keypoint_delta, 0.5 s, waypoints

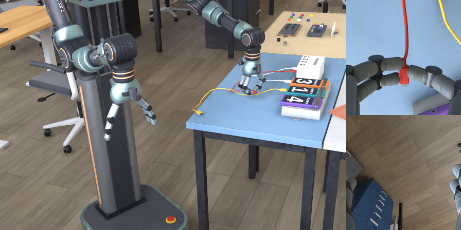R -165 605 1148, 0 100 0, 81 0 58, 126, tips 0 -75 146, 12 74 147, -12 74 147. L 271 779 1710, 0 100 0, 84 0 54, 6, tips 0 13 129, 12 -8 129, -12 -11 131. Base. Camera 839, -3 45 89, 100 7 0

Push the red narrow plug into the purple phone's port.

R501500500i500500500m500500500 L544514478489499503510499498t500484489i500511493m500516491 B500500500
